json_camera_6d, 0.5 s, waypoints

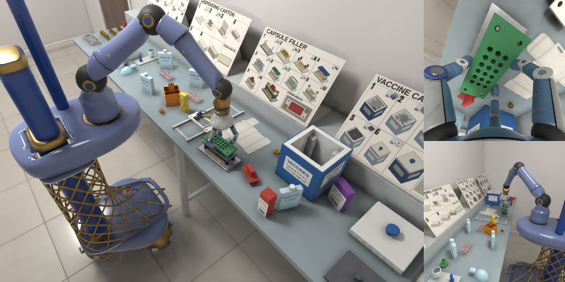R 42 -3 1187, 2 72 69, 73 -48 48, 66, tips 0 -49 147, 31 20 147, -31 20 147. Base. Camera 906, 0 -72 -69
{"arm": {"position": [0.042, -0.003, 1.187], "rotation": [-0.681, -0.495, 0.540, 0.732, -0.483, 0.480], "gripper": 0.066, "thumb": [0.000, -0.049, 0.147], "index": [0.031, 0.020, 0.147], "middle": [-0.031, 0.020, 0.147]}, "base": [0.000, 0.000, 0.000]}

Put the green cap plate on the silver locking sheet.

{"arm": {"position": [0.042, 0.010, 1.200], "rotation": [-0.681, -0.495, 0.540, 0.732, -0.484, 0.480], "gripper": 0.052, "thumb": [0.000, -0.036, 0.145], "index": [0.027, 0.011, 0.145], "middle": [-0.027, 0.011, 0.145]}, "base": [0.000, 0.000, 0.000]}
